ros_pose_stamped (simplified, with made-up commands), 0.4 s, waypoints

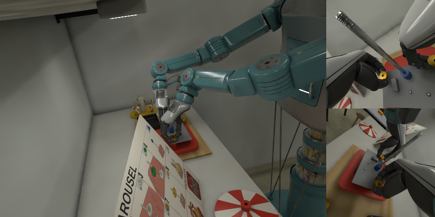R 597 -136 881, 0 0 -100, 19 98 0, 18, tips 16 31 124, 24 64 125, 6 64 125. L 582 -12 882, 0 0 -100, -86 -51 0, 19, tips 14 -29 124, 23 -63 125, 6 -63 125. Base. Camera 624 678 1338, -3 -90 -44, -99 9 -13
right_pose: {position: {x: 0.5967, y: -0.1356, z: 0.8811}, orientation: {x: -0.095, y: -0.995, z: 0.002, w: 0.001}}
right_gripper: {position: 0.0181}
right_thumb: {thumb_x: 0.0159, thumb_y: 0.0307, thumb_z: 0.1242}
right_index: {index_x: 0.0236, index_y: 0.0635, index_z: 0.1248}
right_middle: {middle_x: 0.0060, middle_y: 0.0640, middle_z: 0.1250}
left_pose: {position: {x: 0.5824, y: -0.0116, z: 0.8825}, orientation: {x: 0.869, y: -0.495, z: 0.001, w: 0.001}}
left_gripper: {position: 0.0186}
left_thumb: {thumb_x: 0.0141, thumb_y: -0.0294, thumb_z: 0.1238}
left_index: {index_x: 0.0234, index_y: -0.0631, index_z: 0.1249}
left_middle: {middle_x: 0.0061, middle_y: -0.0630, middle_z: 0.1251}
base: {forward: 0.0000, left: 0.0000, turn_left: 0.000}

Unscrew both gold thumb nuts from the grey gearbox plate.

right_pose: {position: {x: 0.5974, y: -0.1346, z: 0.8818}, orientation: {x: -0.207, y: -0.978, z: 0.003, w: 0.000}}
right_gripper: {position: 0.0216}
right_thumb: {thumb_x: 0.0159, thumb_y: 0.0298, thumb_z: 0.1238}
right_index: {index_x: 0.0237, index_y: 0.0659, index_z: 0.1250}
right_middle: {middle_x: 0.0060, middle_y: 0.0667, middle_z: 0.1253}
left_pose: {position: {x: 0.5825, y: -0.0116, z: 0.8833}, orientation: {x: 0.807, y: -0.590, z: 0.002, w: 0.001}}
left_gripper: {position: 0.0218}
left_thumb: {thumb_x: 0.0139, thumb_y: -0.0271, thumb_z: 0.1241}
left_index: {index_x: 0.0236, index_y: -0.0642, index_z: 0.1249}
left_middle: {middle_x: 0.0061, middle_y: -0.0641, middle_z: 0.1250}
base: {forward: 0.0000, left: 0.0001, turn_left: 0.000}
